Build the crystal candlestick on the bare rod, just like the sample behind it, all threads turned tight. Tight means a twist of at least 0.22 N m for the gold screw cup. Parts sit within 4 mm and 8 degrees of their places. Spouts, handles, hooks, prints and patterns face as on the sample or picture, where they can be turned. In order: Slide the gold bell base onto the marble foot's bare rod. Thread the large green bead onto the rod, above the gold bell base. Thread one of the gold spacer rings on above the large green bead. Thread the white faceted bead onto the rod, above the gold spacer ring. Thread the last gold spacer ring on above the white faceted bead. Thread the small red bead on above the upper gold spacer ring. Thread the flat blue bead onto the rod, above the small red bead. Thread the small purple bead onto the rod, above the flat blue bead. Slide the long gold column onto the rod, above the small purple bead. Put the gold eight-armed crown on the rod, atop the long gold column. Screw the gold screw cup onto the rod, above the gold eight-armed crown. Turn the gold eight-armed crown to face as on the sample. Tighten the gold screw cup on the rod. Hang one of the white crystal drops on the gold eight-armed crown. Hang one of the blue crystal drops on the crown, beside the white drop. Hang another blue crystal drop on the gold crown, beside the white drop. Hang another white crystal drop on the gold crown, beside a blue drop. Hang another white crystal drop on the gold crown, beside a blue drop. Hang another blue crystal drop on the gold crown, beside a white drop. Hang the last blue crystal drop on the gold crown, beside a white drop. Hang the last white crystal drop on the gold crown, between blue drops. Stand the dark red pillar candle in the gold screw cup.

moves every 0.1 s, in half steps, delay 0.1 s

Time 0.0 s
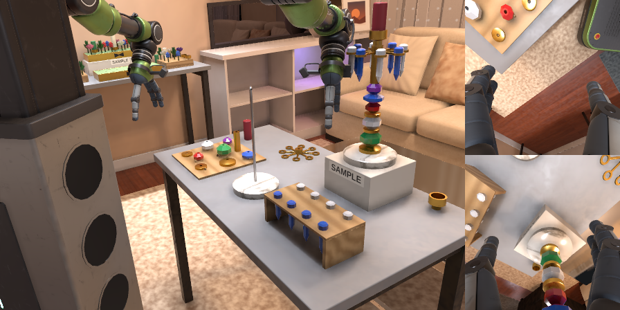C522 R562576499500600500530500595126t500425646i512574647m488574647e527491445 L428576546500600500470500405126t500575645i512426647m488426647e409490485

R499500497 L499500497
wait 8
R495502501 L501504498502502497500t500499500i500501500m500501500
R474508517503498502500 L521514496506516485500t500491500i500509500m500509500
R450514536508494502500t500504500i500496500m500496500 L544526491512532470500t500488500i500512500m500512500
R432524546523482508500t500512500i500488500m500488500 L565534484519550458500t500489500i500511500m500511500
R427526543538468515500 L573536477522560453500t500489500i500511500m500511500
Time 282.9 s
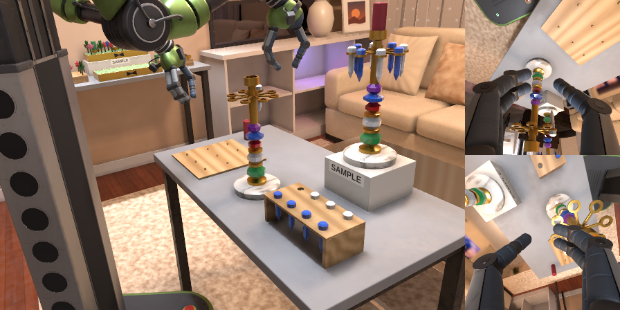C522 R534542499500600500401500487031t500475645i512524646m488523646e455508442 L464564532531594485543500590031t500525645i512476647m488476647e364484554

R488610396
R467618405
R453622413
R448624417
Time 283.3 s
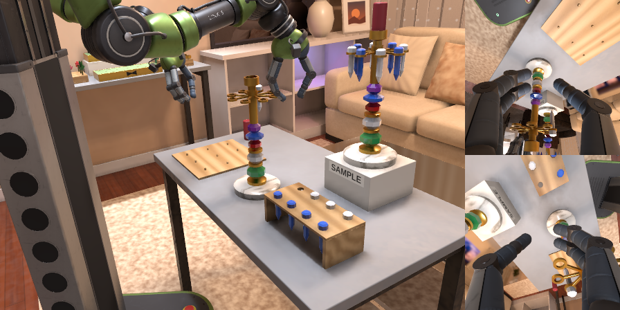C522 R533559483501600500401501487031t500475645i512524646m488523646e447512431 L464564532531594485543500590031t500525645i512476647m488476647e364484554

R446624418501500498500
R449622416
R455622414
R468614415
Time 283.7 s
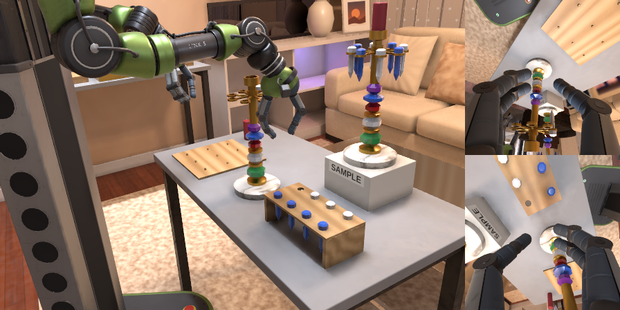C522 R525578471501600500401501487031t500475645i512524646m488523646e436515422 L464564532531594486543500590031t500525645i512476647m488476647e364484554

R479608421
R489592438
R494574462
R498548480
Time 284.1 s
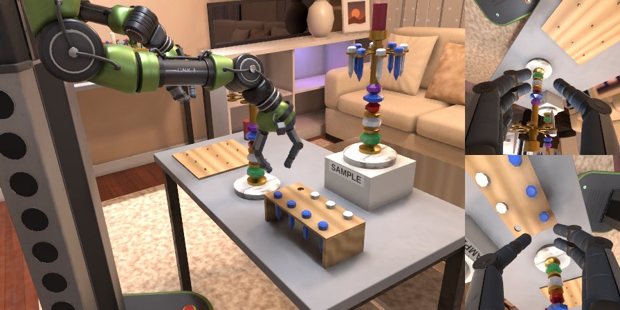C522 R522594459501600501401501487031t500475645i512524646m488523646e430515418 L464564531531594486543500590031t500525645i512476647m488476647e364484554

hold
hold
R498506499
R498504499
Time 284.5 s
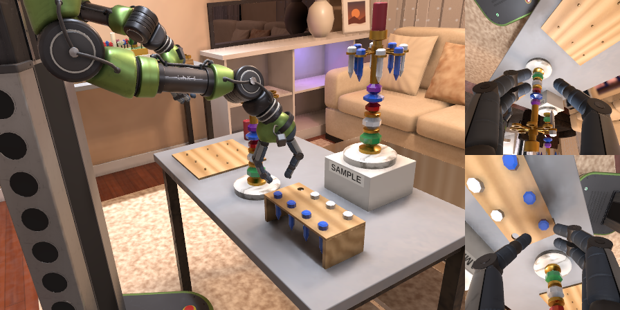C522 R522598458501600500401501487031t500475645i512524646m488523646e431515419 L464564532531594486543500590031t500525645i512476647m488476647e364484554

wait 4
R500504500
hold
hold
R500502500
hold
hold
R500518500
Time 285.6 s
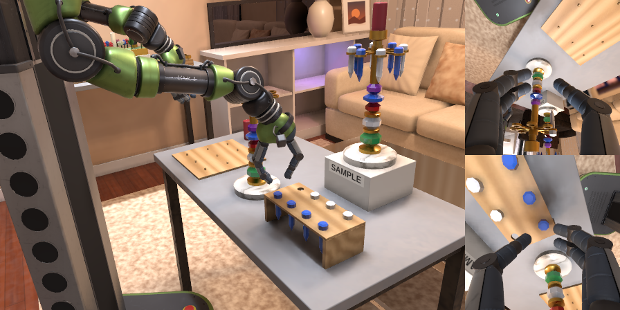C522 R522598458501600500401501487031t500475645i512524646m488523646e431515419 L464564532531594486543500590031t500525645i512476647m488476647e364484554

R500534500
R500548500
R500550500
R501546498
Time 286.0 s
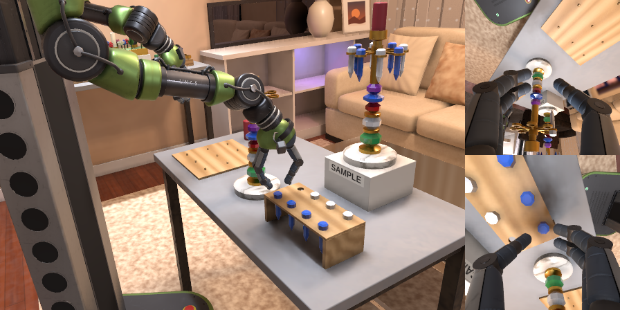C522 R522603458501600500401501487031t500475645i512524646m488523646e432515419 L464564532531594486543500590031t500525645i512476647m488476647e364484554

R501538498
R499528497
R500520500
hold
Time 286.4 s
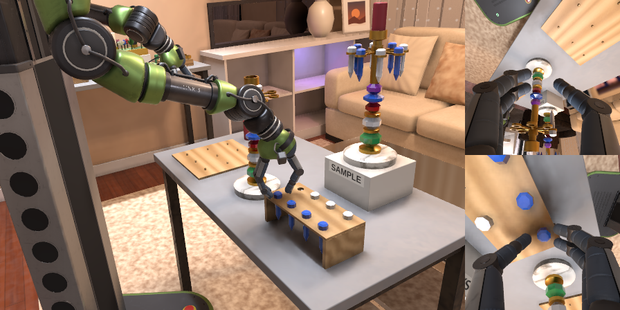C522 R522609458501600500401501487031t500475645i512524646m488523646e435515421 L464564532531594486543500590031t500525645i512476647m488476647e364484554

R500508500
hold
R498504499t500503500i500496500m500496500
Rt500504500
Ri500496500m500495500
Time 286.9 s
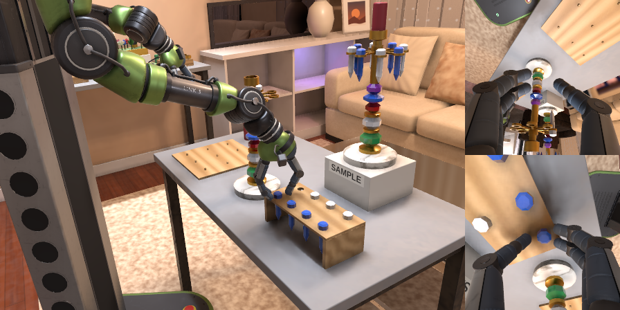C522 R522610458501600500401501487030t500476645i512523646m488523646e436515421 L464564532531594486543500590031t500525645i512476647m488476647e364484554

Rt500504500i500496500m500495500
Rt500504500i500496500m500495500
Rt500504500i500496500m500495500
Rt500504500i500496500m500495500
